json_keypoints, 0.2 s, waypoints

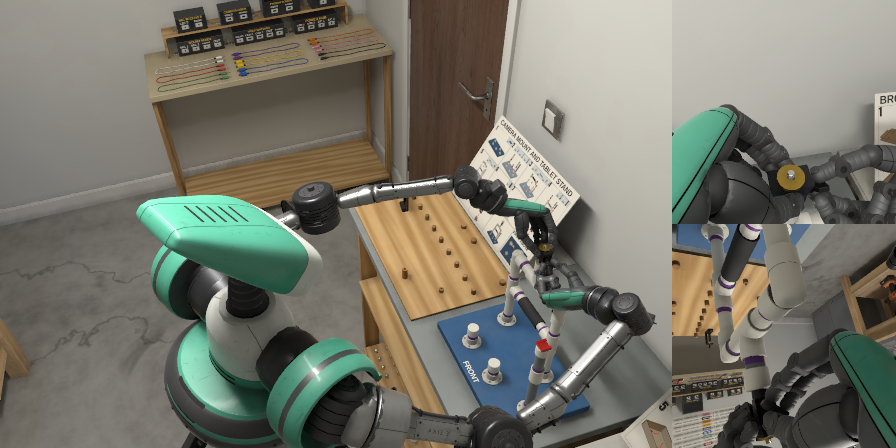R 604 -253 343, 53 84 10, -48 40 -78, 6, tips 16 35 124, 24 55 125, 6 56 125, -10 42 56, -22 42 51. L 623 -221 359, -14 -64 -76, -93 34 -11, 15, tips 14 -31 124, 19 -61 125, 4 -62 125, -12 -54 122, -28 -57 109. Base. Camera -278 -688 1298, 45 60 -66, 76 -65 -7
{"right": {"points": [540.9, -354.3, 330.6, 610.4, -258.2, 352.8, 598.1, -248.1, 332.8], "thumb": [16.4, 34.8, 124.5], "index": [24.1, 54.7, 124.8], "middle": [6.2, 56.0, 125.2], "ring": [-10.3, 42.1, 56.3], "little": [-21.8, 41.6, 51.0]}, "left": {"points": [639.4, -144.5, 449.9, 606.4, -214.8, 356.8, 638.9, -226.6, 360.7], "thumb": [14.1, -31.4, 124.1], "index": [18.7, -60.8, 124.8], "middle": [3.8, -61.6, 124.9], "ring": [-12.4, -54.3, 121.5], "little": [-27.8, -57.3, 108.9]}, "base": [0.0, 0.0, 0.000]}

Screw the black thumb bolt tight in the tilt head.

{"right": {"points": [541.5, -354.4, 330.1, 613.9, -260.8, 357.5, 595.6, -245.6, 327.6], "thumb": [15.4, 28.3, 124.0], "index": [24.0, 62.4, 124.9], "middle": [6.2, 63.4, 125.2], "ring": [-10.3, 41.6, 59.3], "little": [-21.8, 40.6, 53.5]}, "left": {"points": [640.2, -144.9, 447.6, 614.0, -217.6, 355.1, 633.2, -224.5, 357.4], "thumb": [17.5, -65.8, 108.4], "index": [19.8, -38.6, 115.1], "middle": [4.5, -47.9, 118.3], "ring": [-12.3, -54.9, 121.6], "little": [-27.7, -57.3, 108.9]}}
